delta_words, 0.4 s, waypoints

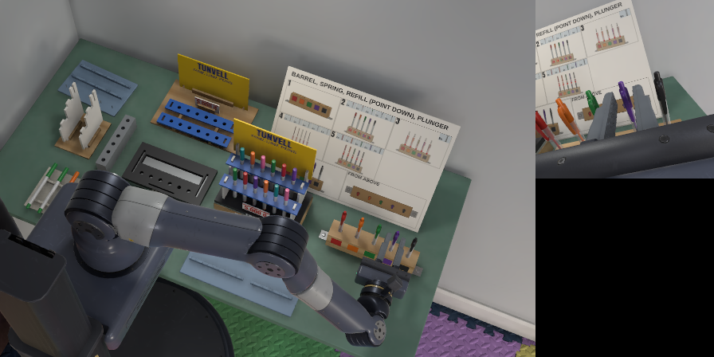R 349 1556 757, 36 1 93, 93 0 -36, 22. Base. Camera 1689, 3 86 51, 100 -4 0

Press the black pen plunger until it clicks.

R right 4 away 11 tipaway 0 B500500500
